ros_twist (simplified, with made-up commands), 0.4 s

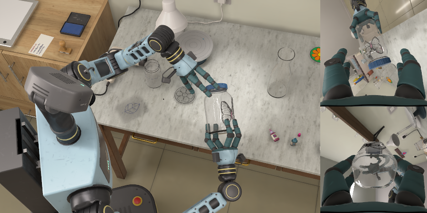R 512 53 220, 15 92 36, -59 37 -72, 72, tips 19 -42 131, 19 46 131, -19 46 131, -19 -43 131. L 480 162 302, 47 -56 -69, -26 66 -71, 112, tips 19 66 131, 19 -66 131, -19 -66 132, -19 66 131. Camera 264 -606 1501, 4 52 -85, 97 -22 -9

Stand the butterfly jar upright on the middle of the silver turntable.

right_twist: {linear: {x: 0.008, y: 0.006, z: -0.008}, angular: {x: -0.03, y: 0.03, z: -0.05}}
right_gripper: {position: 0.057}
right_thumb: {thumb_x: 0.000, thumb_y: 0.000, thumb_z: 0.000}
right_index: {index_x: 0.000, index_y: 0.000, index_z: 0.000}
right_middle: {middle_x: 0.000, middle_y: 0.000, middle_z: 0.000}
right_ring: {ring_x: 0.000, ring_y: 0.000, ring_z: 0.000}
left_twist: {linear: {x: 0.013, y: -0.048, z: -0.038}, angular: {x: -0.08, y: 0.09, z: 0.93}}
left_gripper: {position: 0.112}
left_thumb: {thumb_x: 0.000, thumb_y: 0.000, thumb_z: 0.000}
left_index: {index_x: 0.000, index_y: 0.000, index_z: 0.000}
left_middle: {middle_x: 0.000, middle_y: 0.000, middle_z: 0.000}
left_ring: {ring_x: 0.000, ring_y: 0.000, ring_z: 0.000}
